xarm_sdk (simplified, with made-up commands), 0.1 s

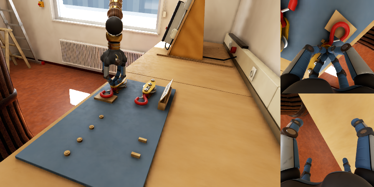R 354 -670 1252, 1 -1 -100, 17 -99 1, 195, tips 0 -110 179, 109 0 179, 0 109 179, -109 0 179. L 534 213 1031, 0 0 -100, -34 -94 0, 11, tips 0 16 175, 15 -3 175, -5 -15 174, -15 2 175. Base. Camera 771 -603 1416, -9 88 -47, 99 15 8
right.set_servo_cartesian([353.9, -669.9, 1252.1, 179.6, -0.3, 9.9])
right.set_gripper_position(850)
right.move_thumb(0.0, -109.6, 178.9)
right.move_index(109.4, 0.0, 179.0)
right.move_middle(0.0, 109.4, 179.0)
right.move_ring(-109.4, 0.0, 179.0)
left.set_servo_cartesian([533.7, 213.4, 1031.3, 180.0, 0.2, -19.8])
left.set_gripper_position(49)
left.move_thumb(0.0, 16.1, 175.3)
left.move_index(15.4, -3.0, 175.1)
left.move_middle(-4.6, -14.8, 174.4)
left.move_ring(-14.8, 1.6, 174.9)
base.move(0.0, 0.0, 0.0)

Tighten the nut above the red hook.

right.set_servo_cartesian([353.0, -670.0, 1252.1, 179.5, -0.4, 9.9])
left.set_servo_cartesian([532.9, 213.1, 1030.6, 179.8, 0.2, -20.0])
left.set_gripper_position(166)
left.move_thumb(0.0, 29.1, 179.3)
left.move_index(30.4, 1.0, 179.1)
left.move_middle(0.4, -30.8, 179.4)
left.move_ring(-28.3, 0.2, 179.5)
